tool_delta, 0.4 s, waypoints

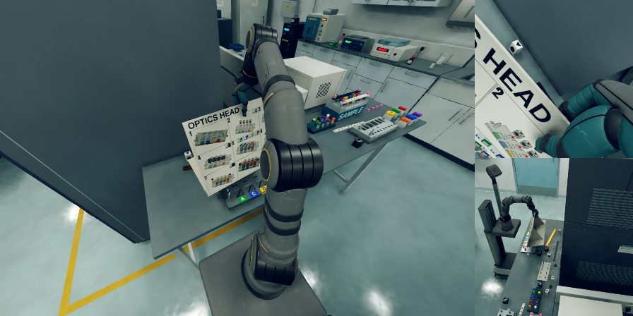R 21 290 501, 17 96 -23, -57 29 77, 0, tips 13 34 104, 18 43 105, 2 43 105. Base. Camera 677, 0 72 70, 100 0 0

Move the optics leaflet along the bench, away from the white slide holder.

R655514495501483443501t503531482i497478487m502492496
